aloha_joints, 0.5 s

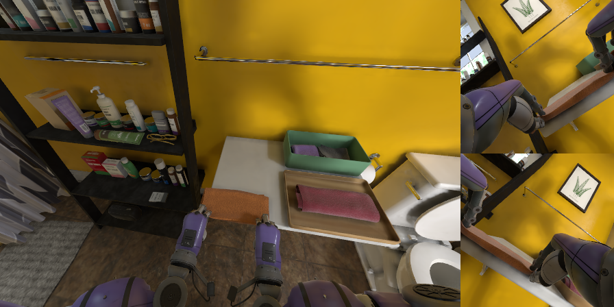R joints 60 33 -108 114 -61 -98 106, 386 -52 22, 75 1 -67, 67 0 75, 1, tips 15 34 125, 23 50 126, 6 51 124, -10 43 55. L joints 21 44 -61 119 -77 -66 102, 384 129 21, 74 1 -67, -67 0 -74, 0, tips 15 -36 125, 25 -51 126, 5 -52 124, -10 -43 56. Torso joints 410. Base. Head 9 45. Camera 174 13 534, 70 11 -70, 16 -99 0
[0.359, 0.763, -1.070, 2.076, -1.348, -1.151, 1.785, 0.00, 0.015, -0.036, 0.125, 0.025, -0.051, 0.126, 0.005, -0.052, 0.124, -0.010, -0.043, 0.056, 1.043, 0.570, -1.883, 1.993, -1.061, -1.719, 1.848, 0.01, 0.015, 0.034, 0.125, 0.023, 0.050, 0.126, 0.006, 0.051, 0.124, -0.010, 0.043, 0.055, 0.410, 0.000, 0.000, 0.000, 0.161, 0.779]

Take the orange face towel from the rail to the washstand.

[0.353, 0.765, -1.072, 2.079, -1.354, -1.154, 1.787, 0.09, 0.016, -0.030, 0.124, 0.025, -0.064, 0.127, 0.006, -0.066, 0.125, -0.010, -0.041, 0.062, 1.038, 0.572, -1.886, 1.999, -1.067, -1.723, 1.846, 0.07, 0.016, 0.031, 0.123, 0.024, 0.063, 0.126, 0.007, 0.066, 0.125, -0.010, 0.040, 0.061, 0.410, 0.000, 0.000, 0.000, 0.163, 0.779]
